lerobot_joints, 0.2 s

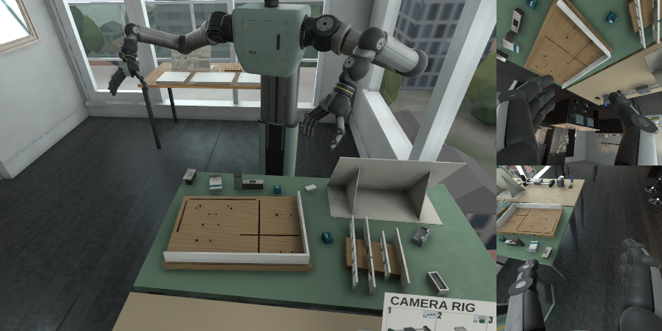R joints -50 53 77 105 -76 23 137, 382 -563 387, 72 41 -57, 50 -87 1, 126, tips 0 -75 145, 23 74 147, 0 74 147, -23 74 147. L joints 51 72 -31 119 -83 -3 7, 530 320 385, 43 -30 -86, 55 84 -2, 86, tips 0 57 146, 23 -47 147, 0 -47 147, -23 -47 147. Torso joints 931. Base. Camera 1349 422 868, -74 -32 -59, -37 93 -3
{"right_j1.pos": -49.6, "right_j2.pos": 53.0, "right_j3.pos": 76.6, "right_j4.pos": 104.8, "right_j5.pos": -76.5, "right_j6.pos": 23.0, "right_j7.pos": 136.8, "right_grip.pos": 100, "right_thumb_x.pos": 0.0, "right_thumb_y.pos": -75.3, "right_thumb_z.pos": 145.1, "right_index_x.pos": 23.0, "right_index_y.pos": 73.6, "right_index_z.pos": 146.7, "right_middle_x.pos": 0.0, "right_middle_y.pos": 73.6, "right_middle_z.pos": 146.7, "right_ring_x.pos": -23.0, "right_ring_y.pos": 73.7, "right_ring_z.pos": 146.7, "left_j1.pos": 50.5, "left_j2.pos": 71.7, "left_j3.pos": -30.6, "left_j4.pos": 118.8, "left_j5.pos": -83.0, "left_j6.pos": -3.4, "left_j7.pos": 7.3, "left_grip.pos": 68, "left_thumb_x.pos": 0.0, "left_thumb_y.pos": 56.5, "left_thumb_z.pos": 145.7, "left_index_x.pos": 23.0, "left_index_y.pos": -47.2, "left_index_z.pos": 146.8, "left_middle_x.pos": 0.0, "left_middle_y.pos": -47.2, "left_middle_z.pos": 146.8, "left_ring_x.pos": -23.0, "left_ring_y.pos": -47.2, "left_ring_z.pos": 146.8, "t1.pos": 930.6, "forward.pos": 0.0, "left.pos": 0.0, "turn_left.pos": 0.0}

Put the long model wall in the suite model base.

{"right_j1.pos": -49.6, "right_j2.pos": 53.0, "right_j3.pos": 76.5, "right_j4.pos": 104.8, "right_j5.pos": -76.5, "right_j6.pos": 23.1, "right_j7.pos": 136.7, "right_grip.pos": 100, "right_thumb_x.pos": 0.0, "right_thumb_y.pos": -75.3, "right_thumb_z.pos": 145.1, "right_index_x.pos": 23.0, "right_index_y.pos": 73.6, "right_index_z.pos": 146.8, "right_middle_x.pos": 0.0, "right_middle_y.pos": 73.6, "right_middle_z.pos": 146.8, "right_ring_x.pos": -23.0, "right_ring_y.pos": 73.6, "right_ring_z.pos": 146.8, "left_j1.pos": 66.9, "left_j2.pos": 72.6, "left_j3.pos": -49.7, "left_j4.pos": 114.8, "left_j5.pos": -83.6, "left_j6.pos": -1.8, "left_j7.pos": 9.9, "left_grip.pos": 54, "left_thumb_x.pos": 0.0, "left_thumb_y.pos": 48.0, "left_thumb_z.pos": 144.7, "left_index_x.pos": 23.0, "left_index_y.pos": -35.7, "left_index_z.pos": 146.8, "left_middle_x.pos": 0.0, "left_middle_y.pos": -35.7, "left_middle_z.pos": 146.8, "left_ring_x.pos": -23.0, "left_ring_y.pos": -35.7, "left_ring_z.pos": 146.8, "t1.pos": 931.0, "forward.pos": 0.0, "left.pos": 0.0, "turn_left.pos": 0.0}
